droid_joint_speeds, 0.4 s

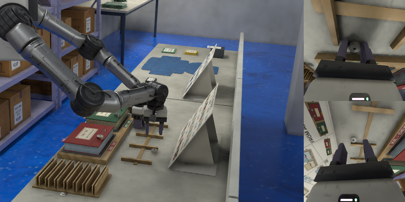R joints 44 24 -50 71 46 -90 130, 587 -212 124, 0 0 -100, -99 14 0, 45. L joints 60 10 -100 44 78 -58 -169, 590 115 15, 0 0 -100, -48 -88 0, 35. Torso joints 500. Base. Camera 180 -1899 862, 21 92 -33, 98 -20 6

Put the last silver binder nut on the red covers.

[0.00, 0.00, 0.00, 0.00, 0.00, 0.00, 0.00, 0.52, 0.00, -0.02, 0.00, -0.04, 0.01, -0.02, -0.02, 0.98, 0.000, 0.000, 0.000, 0.000]
